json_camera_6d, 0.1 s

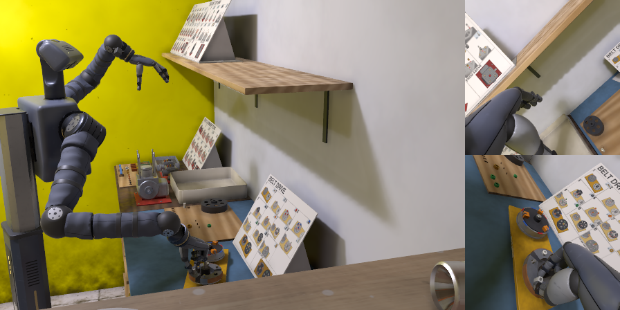R -125 361 1578, 4 96 27, 63 -23 74, 1, tips 16 36 124, 16 59 125, 7 45 63, -10 43 56, -22 42 51. L -329 -294 2046, 25 91 34, -96 28 -5, 96, tips 15 12 123, 21 -106 124, 4 -106 125, -13 -107 122, -28 -104 102. Camera 1609, -1 -97 -26
{"right": {"position": [-0.125, 0.361, 1.578], "rotation": [-0.774, -0.140, 0.618, 0.632, -0.231, 0.740], "gripper": 0.001, "thumb": [0.016, 0.036, 0.124], "index": [0.016, 0.059, 0.125], "middle": [0.007, 0.045, 0.063], "ring": [-0.010, 0.043, 0.056], "little": [-0.022, 0.042, 0.051]}, "left": {"position": [-0.329, -0.294, 2.046], "rotation": [0.146, 0.315, -0.938, -0.958, 0.280, -0.055], "gripper": 0.096, "thumb": [0.015, 0.012, 0.123], "index": [0.021, -0.106, 0.124], "middle": [0.004, -0.106, 0.125], "ring": [-0.013, -0.107, 0.122], "little": [-0.028, -0.104, 0.102]}}

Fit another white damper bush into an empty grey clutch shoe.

{"right": {"position": [-0.125, 0.362, 1.578], "rotation": [-0.773, -0.139, 0.619, 0.633, -0.230, 0.739], "gripper": 0.000, "thumb": [0.017, 0.045, 0.121], "index": [0.018, 0.050, 0.122], "middle": [0.007, 0.045, 0.063], "ring": [-0.010, 0.043, 0.056], "little": [-0.021, 0.042, 0.050]}, "left": {"position": [-0.329, -0.294, 2.046], "rotation": [0.146, 0.315, -0.938, -0.958, 0.280, -0.055], "gripper": 0.096, "thumb": [0.015, 0.012, 0.123], "index": [0.021, -0.106, 0.124], "middle": [0.004, -0.106, 0.125], "ring": [-0.013, -0.107, 0.122], "little": [-0.028, -0.104, 0.102]}}
